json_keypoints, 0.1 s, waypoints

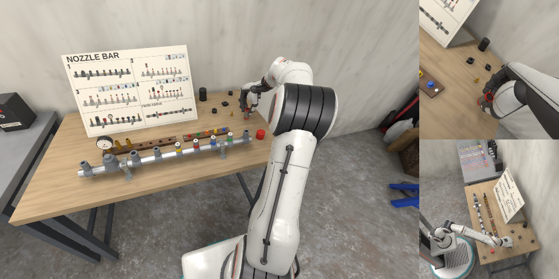R 706 -274 68, 0 0 -100, 99 17 0, 22, tips 22 41 176, 34 84 178, 8 86 178, -14 58 85, -30 57 77. Base. Camera 21 132 597, 69 -20 -70, -28 -96 0
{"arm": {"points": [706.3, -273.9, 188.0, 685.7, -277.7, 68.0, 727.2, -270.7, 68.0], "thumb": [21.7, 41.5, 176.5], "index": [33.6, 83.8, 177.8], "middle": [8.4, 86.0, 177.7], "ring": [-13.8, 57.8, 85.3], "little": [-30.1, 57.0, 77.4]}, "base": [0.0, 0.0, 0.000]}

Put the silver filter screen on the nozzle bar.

{"arm": {"points": [688.3, -208.0, 209.1, 674.9, -210.4, 89.1, 701.4, -206.1, 89.1], "thumb": [21.6, 49.5, 174.6], "index": [33.3, 79.7, 176.1], "middle": [8.5, 80.9, 175.8], "ring": [-13.8, 58.8, 81.3], "little": [-30.0, 58.4, 73.3]}, "base": [0.1, 0.1, -0.001]}
